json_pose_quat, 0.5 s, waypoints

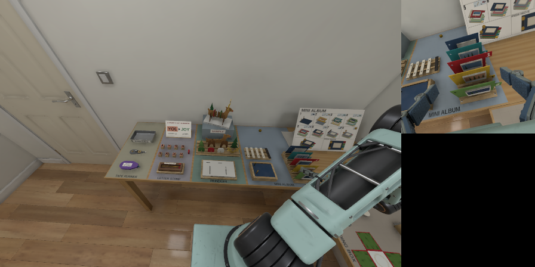R 401 -462 135, 77 0 -64, 0 -100 0, 138. Base. Camera 1 139 780, 71 3 -71, 5 -100 0
{"arm": {"position": [0.401, -0.462, 0.135], "rotation": [0.001, 0.906, -0.001, 0.423], "gripper": 0.138}, "base": [0.000, 0.000, 0.000]}

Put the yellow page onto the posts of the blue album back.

{"arm": {"position": [0.436, -0.463, 0.090], "rotation": [0.001, 0.908, -0.001, 0.419]}}
